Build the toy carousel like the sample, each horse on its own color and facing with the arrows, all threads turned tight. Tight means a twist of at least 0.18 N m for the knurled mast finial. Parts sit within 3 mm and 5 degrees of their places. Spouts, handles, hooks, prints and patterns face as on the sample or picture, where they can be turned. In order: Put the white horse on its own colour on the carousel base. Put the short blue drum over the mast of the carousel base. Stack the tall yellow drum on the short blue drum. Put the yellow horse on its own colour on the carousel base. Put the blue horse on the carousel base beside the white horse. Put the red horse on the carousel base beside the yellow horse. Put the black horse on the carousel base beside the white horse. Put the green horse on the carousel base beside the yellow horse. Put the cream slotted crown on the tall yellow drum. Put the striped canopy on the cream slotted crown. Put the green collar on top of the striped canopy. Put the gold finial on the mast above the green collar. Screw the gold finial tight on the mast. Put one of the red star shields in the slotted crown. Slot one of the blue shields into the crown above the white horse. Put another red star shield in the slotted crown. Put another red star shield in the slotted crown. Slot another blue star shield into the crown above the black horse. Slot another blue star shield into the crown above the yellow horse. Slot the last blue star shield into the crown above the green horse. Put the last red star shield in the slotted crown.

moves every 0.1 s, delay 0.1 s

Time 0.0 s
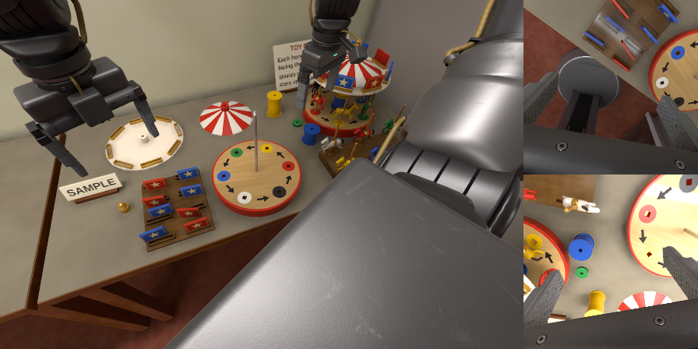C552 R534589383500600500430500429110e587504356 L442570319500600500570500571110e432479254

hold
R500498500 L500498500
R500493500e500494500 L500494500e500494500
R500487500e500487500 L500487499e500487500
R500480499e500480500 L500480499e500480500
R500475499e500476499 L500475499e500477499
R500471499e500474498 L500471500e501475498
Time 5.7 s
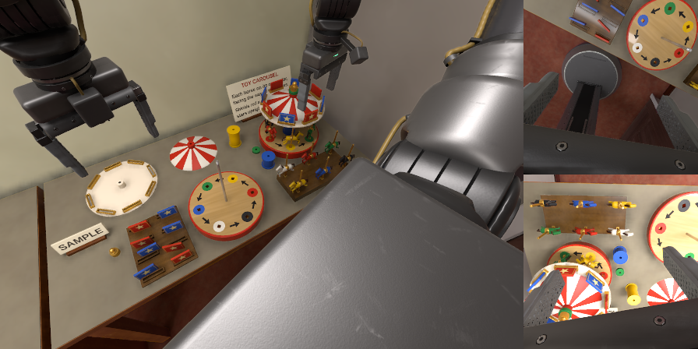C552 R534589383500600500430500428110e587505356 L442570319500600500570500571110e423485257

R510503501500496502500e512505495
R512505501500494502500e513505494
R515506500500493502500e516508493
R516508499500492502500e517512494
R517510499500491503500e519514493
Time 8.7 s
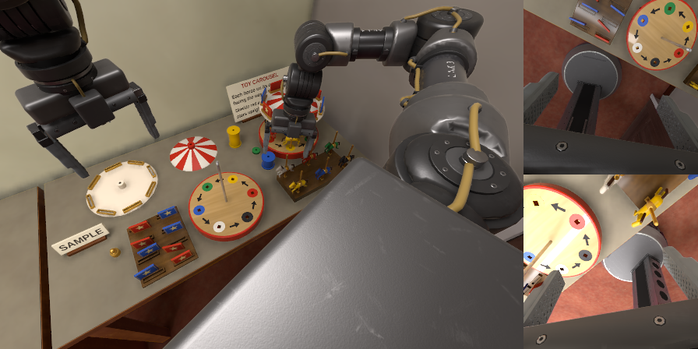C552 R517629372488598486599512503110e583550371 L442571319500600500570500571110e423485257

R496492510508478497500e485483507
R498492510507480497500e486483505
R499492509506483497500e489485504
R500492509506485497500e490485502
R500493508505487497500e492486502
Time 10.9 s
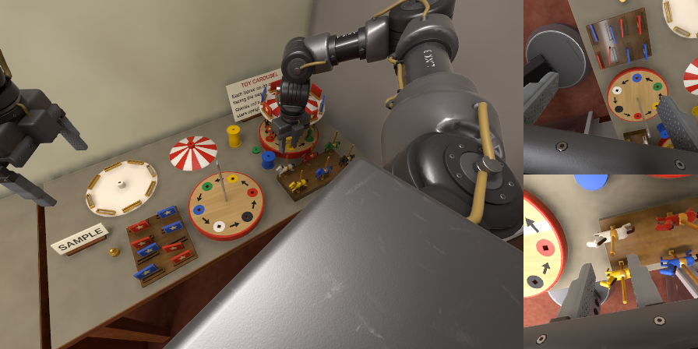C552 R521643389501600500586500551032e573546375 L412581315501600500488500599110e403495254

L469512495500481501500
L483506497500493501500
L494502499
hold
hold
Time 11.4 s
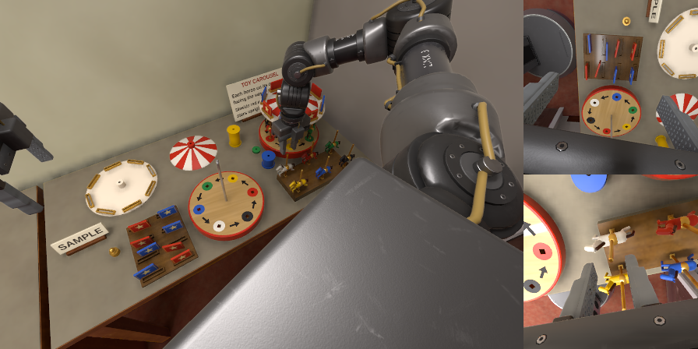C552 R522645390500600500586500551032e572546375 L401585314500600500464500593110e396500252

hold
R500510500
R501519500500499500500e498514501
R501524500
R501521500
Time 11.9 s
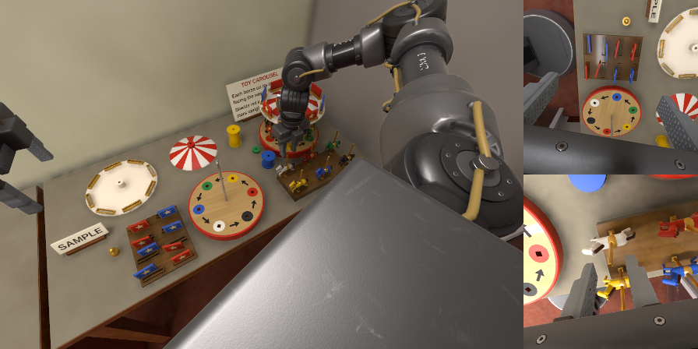C552 R522649390500600500585500552032e572547375 L402585314500600500464500593110e396500253

R500515500
R500509499 L500500499
R500504499
hold
R500500500
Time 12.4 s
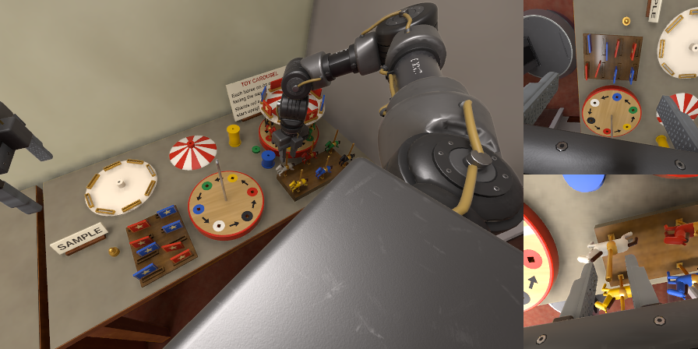C552 R522655389500600500585500552032e571551376 L402584314500600500464500593110e396500252

hold
hold
R500500500500500500467
hold
hold
hold
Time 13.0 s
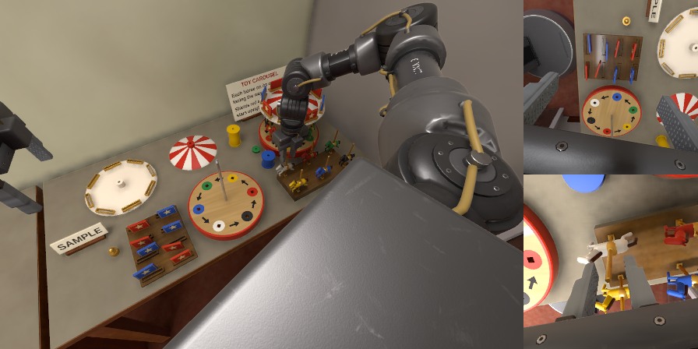C552 R522655390500600500585500552022e571551376 L402584314500600500464500593110e396500252

hold
hold
R499493499
R499482499
R495471496500498501500
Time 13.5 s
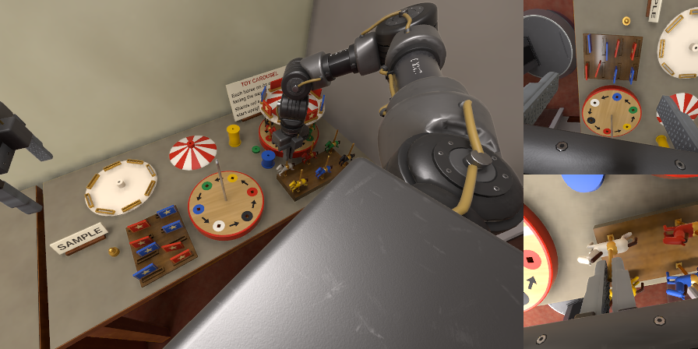C552 R522654389501600500585499552005e571551376 L402584314500600500464500593110e396500252

R488465489499494501500
R475468478499482501500
R465478467500466500500
R458488462500453500500e464489510
R458495462500446499500e457491510
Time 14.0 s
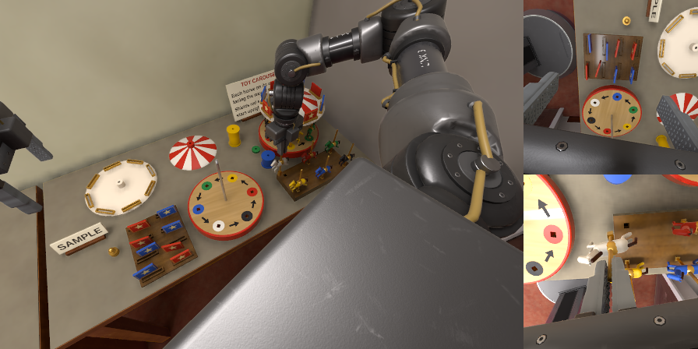C552 R516641384500600500576500565005e568545376 L401584314500600500464500593110e396500252

R460498464500445500500e456492508
R462499464500444500500
R462497464499445500500
R462498463499444500500
R461498464500445500500
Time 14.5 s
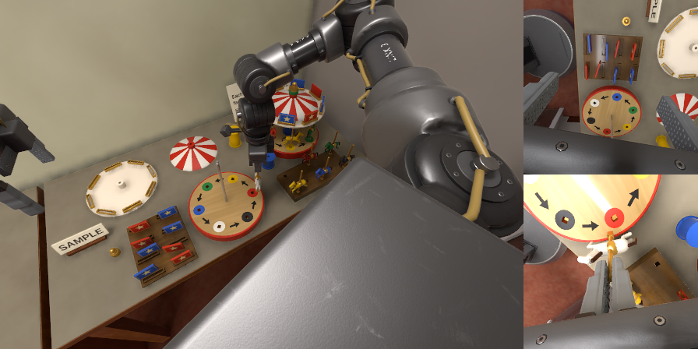C552 R495641364500600501486499599005e546544380 L402586314500600500464500593110e396500252

R460498464500445500500e447495496
R460499463500445500500e444495492
R460500462499445500500e442496487
R461503463500452500500
R463509466500465500500
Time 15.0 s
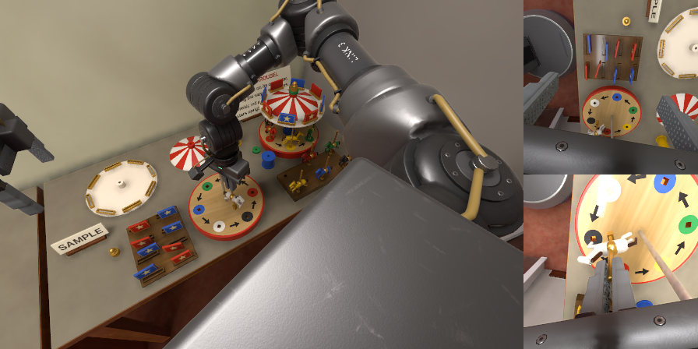C552 R476640347500600500412500548005e519542377 L402585314500600500464500593110e396500252

R473514474500480500500
R485515486
R496512496
hold
hold
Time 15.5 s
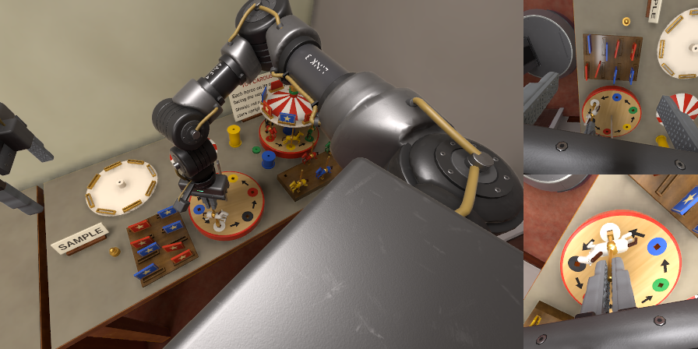C552 R465646336500600501401500516005e503546371 L402585314500600500464500593110e396500252

R501499500500500500500
hold
hold
R500500500500499500500
R500501500500498500500
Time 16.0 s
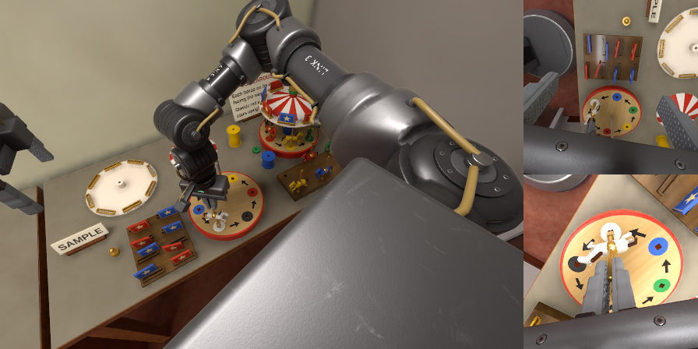C552 R465646336500600500401500516005e503547372 L402585314500600500464500593110e396500252

R501503500
R501505500
R501506500
R500506500
R501505499
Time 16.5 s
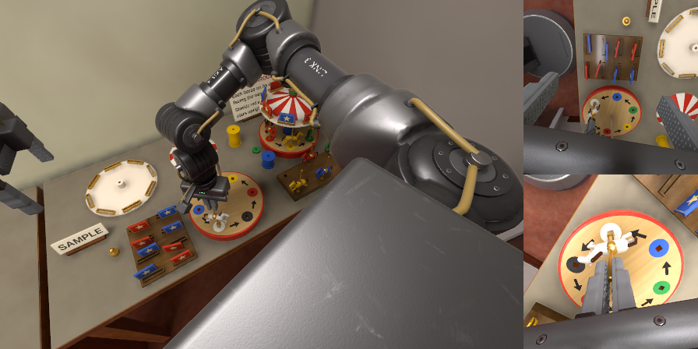C552 R465648336500600500401500514005e503548372 L402585314500600500464500593110e396500252

R501505499
R501506499
R501506500
R501505500
R501503500
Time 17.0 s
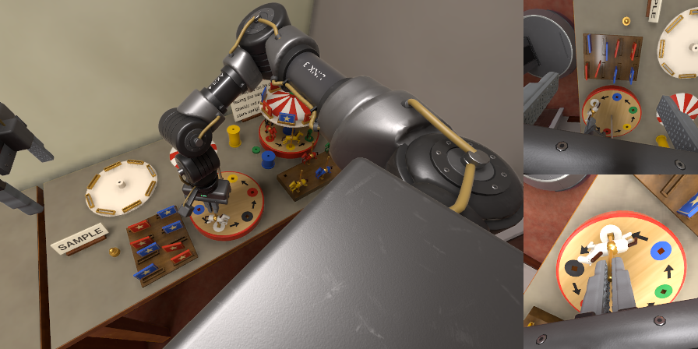C552 R465651336500600500401499514005e503551371 L402585314500600500464500593110e396500252

hold
hold
hold
R501500499500500500527
hold
hold
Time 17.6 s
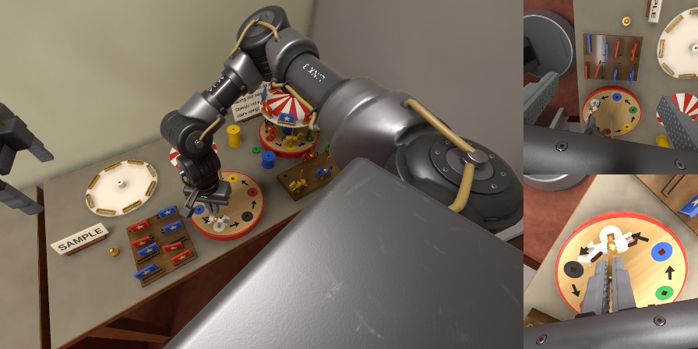C552 R465652336499600501401499514006e503552372 L402585314500600500464500593110e396500252

hold
hold
hold
R500495500
R500484500
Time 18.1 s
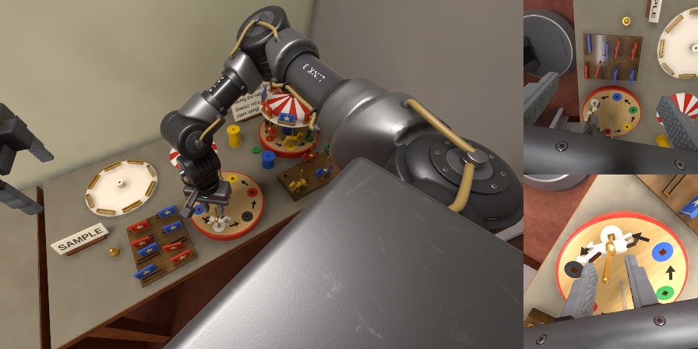C552 R465652336499600500401499514032e503552372 L402585314500600500464500593110e396500252

R502473501499501500500
R507465504499504500500
R517469510497513500509
R531485519493528502500e556490518
R538502524489541505512
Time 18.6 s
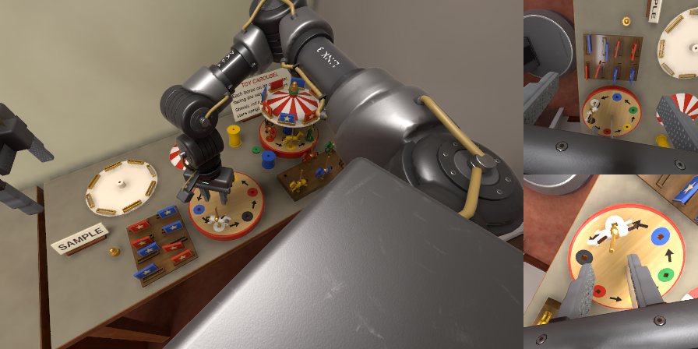C552 R469640339499600498403500525041e509543374 L402585314500600500464500593110e396500253

R538511526488548507500
R531514526489550509509
R525515527491551510500
R520515529493551512508
R517514532495550513500e568518489
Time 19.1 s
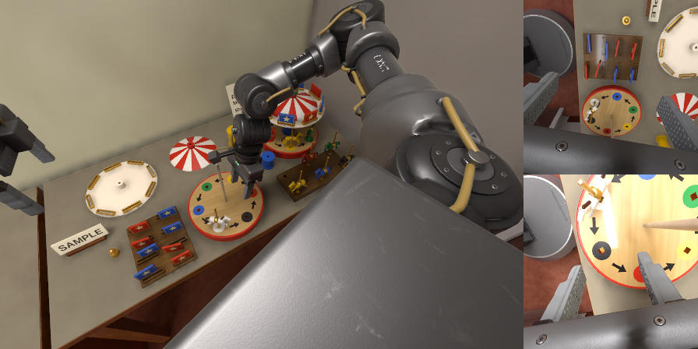C552 R484646351478597488452500588065e547551379 L401586314500600500464500593110e395500252

R516514536497551514509e559515486
R515515540500551514500
R513515542503550514504
R512514544506550514500
R512513544508551513500
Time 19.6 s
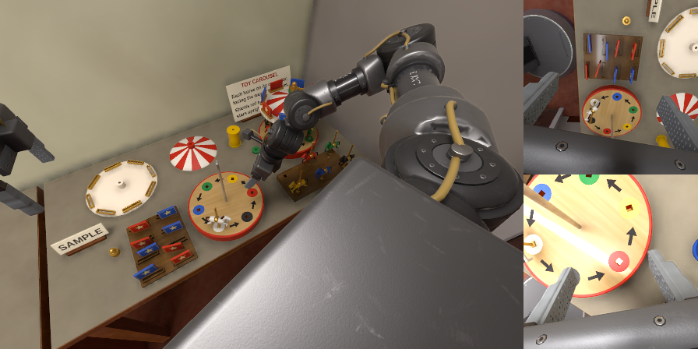C552 R491653370457589516535500594080e574559374 L401586314500600500464500593110e395500252

R514513544509551511500e493518499
R514513542510549509500e478517505
R513512539511545507500e468520507
R513512536511541504500e464532504
R514515539512539503500e463544499
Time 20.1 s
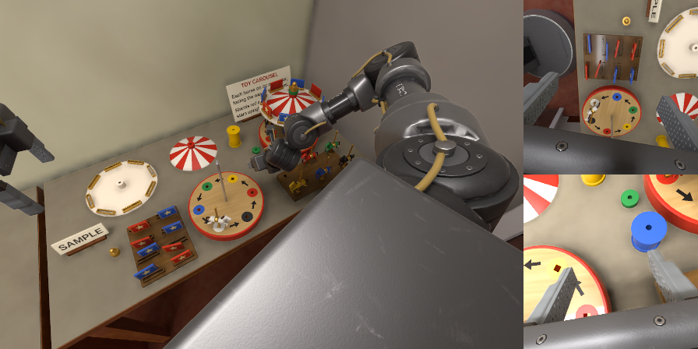C552 R499659391475577559592500538080e571567374 L401586314500600500464500593110e396500252

R516520543512538501500
R514523537509529500500
R509522526505516500500
R504515515502506499500
hold
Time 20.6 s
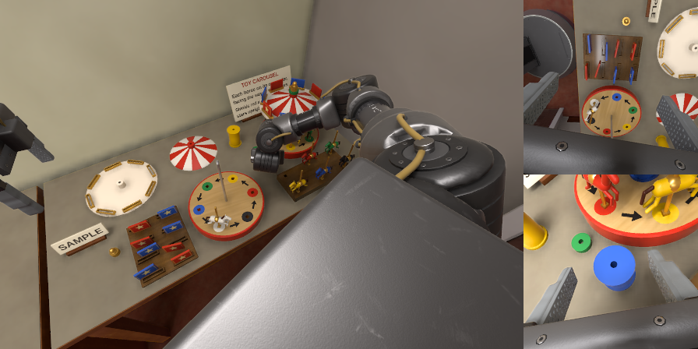C552 R506668408505567574600500492080e557584372 L402586314500600500464500593110e396500252

hold
hold
hold
hold
R500508503
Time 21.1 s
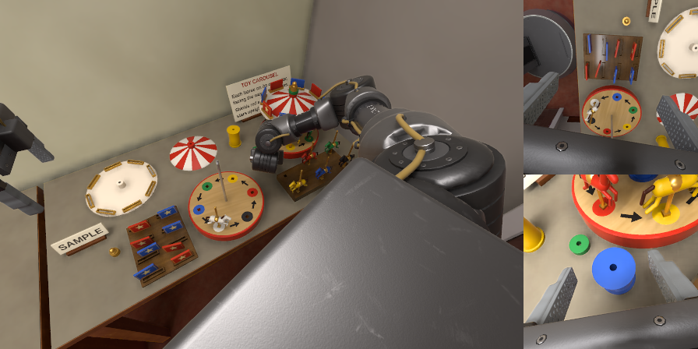C552 R506669409506567574600500492080e555584372 L402585314500600500464500593110e396500252

R500514506
R500517507
R500514507
R500513506
R500512505
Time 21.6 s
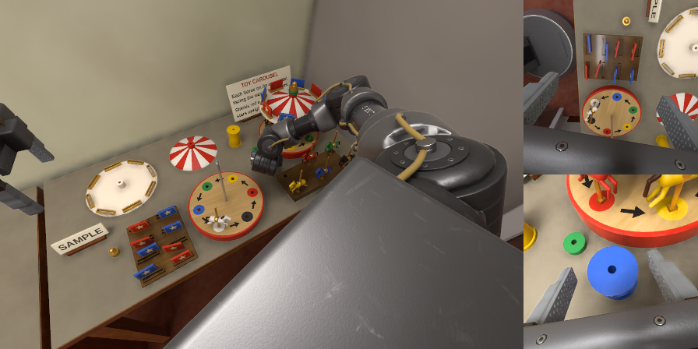C552 R506675411506567574600499492080e553585372 L402585314500600500464500593110e396500252

R501511504
R501508503
hold
hold
R500500500
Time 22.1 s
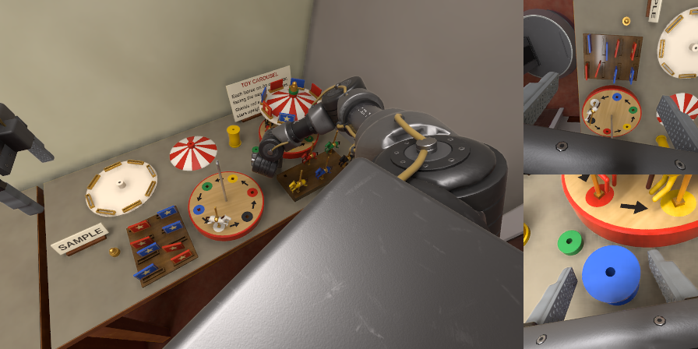C552 R506679413506567574600500492080e552586372 L402585314500600500464500593110e396500252

hold
hold
R500500500500500501465
hold
hold
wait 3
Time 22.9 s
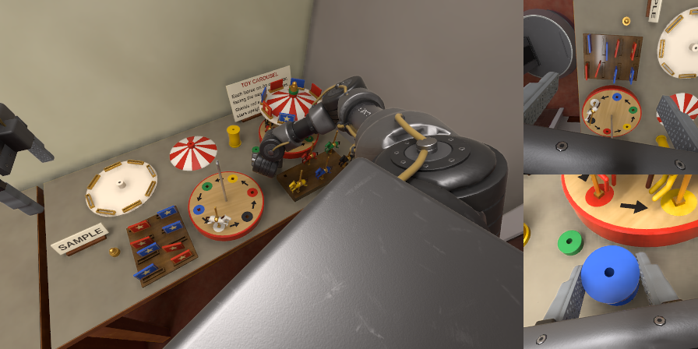C552 R506679413506567574600500492054e552585372 L402585314500600500464500593110e396500252

R499493499
R498482498500499500500
R494467493500495500500
R487454485500488500500
R478445476499478499500
R472443470499468499500
